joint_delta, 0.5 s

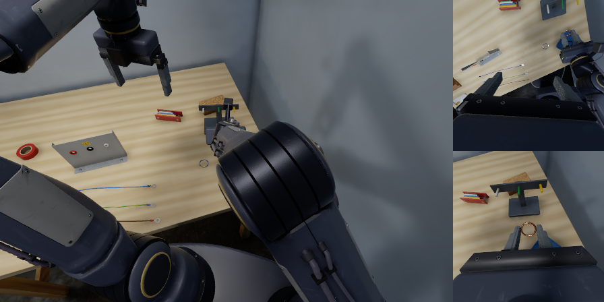R joints -71 62 -36 97 -41 6 71, 505 161 121, 65 22 -72, 32 -95 0, 34. L joints 0 5 0 82 -20 93 -1, 400 324 361, 0 0 -100, 0 -100 0, 110. Torso joints 482. Camera 42 22 705, 55 16 -82, 28 -96 0

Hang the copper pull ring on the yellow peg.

R416703242498637255561467 L500500500501500499500500
